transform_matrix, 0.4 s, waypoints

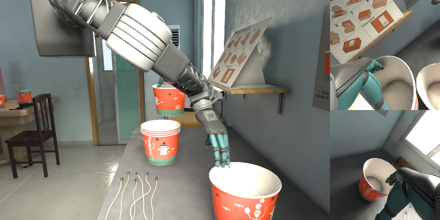R 421 -380 169, 2 0 -100, -1 -100 0, 96, tips 15 -12 123, 21 105 125, 4 107 125, -13 107 121. L 426 124 298, 0 1 -100, -94 33 0, 96, tips 9 24 117, 23 -116 120, 3 -125 119, -15 -124 114. Base. Camera 101 -958 453, 26 94 -21, 96 -27 -2
right matrix: 1.000 -0.010 0.017 0.421 -0.010 -1.000 0.001 -0.380 0.017 -0.001 -1.000 0.169; gripper: 0.096; thumb: 0.015 -0.012 0.123; index: 0.021 0.105 0.125; middle: 0.004 0.107 0.125; ring: -0.013 0.107 0.121
left matrix: -0.332 -0.943 -0.002 0.426 -0.943 0.332 0.008 0.124 -0.007 0.004 -1.000 0.298; gripper: 0.096; thumb: 0.009 0.024 0.117; index: 0.023 -0.116 0.120; middle: 0.003 -0.125 0.119; ring: -0.015 -0.124 0.114
base: 0.000 0.000 0.000

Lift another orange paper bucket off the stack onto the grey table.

right matrix: 0.984 0.176 0.007 0.401 0.176 -0.984 0.002 -0.272 0.007 -0.001 -1.000 0.168; thumb: 0.015 -0.013 0.123; index: 0.021 0.106 0.124; ring: -0.013 0.107 0.122
left matrix: -0.686 -0.728 -0.001 0.500 -0.728 0.686 0.002 0.169 -0.001 0.003 -1.000 0.238; thumb: 0.010 0.031 0.113; index: 0.023 -0.115 0.121; middle: 0.003 -0.130 0.117; ring: -0.016 -0.128 0.112
